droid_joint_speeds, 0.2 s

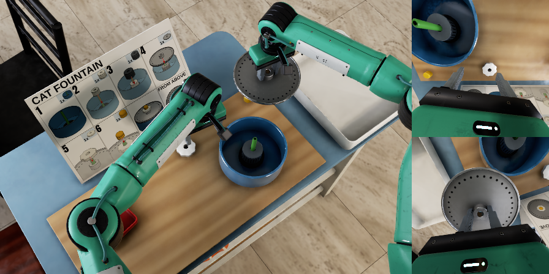R joints 108 37 -110 69 -74 87 -151, 725 -323 971, 0 0 -100, 1 100 0, 33. L joints 95 0 -93 63 96 -89 63, 658 -94 925, -1 0 -100, 0 100 0, 77. Torso joints 545. Base. Camera 167 135 2045, 39 -19 -90, -44 -90 0

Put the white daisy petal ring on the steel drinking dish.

[0.15, 0.19, 0.04, 0.79, -0.03, -0.03, 0.59, 0.99, -0.24, 0.15, -0.08, -0.07, -0.18, 0.17, -0.23, 0.30, 0.000, 0.000, 0.000, 0.00]
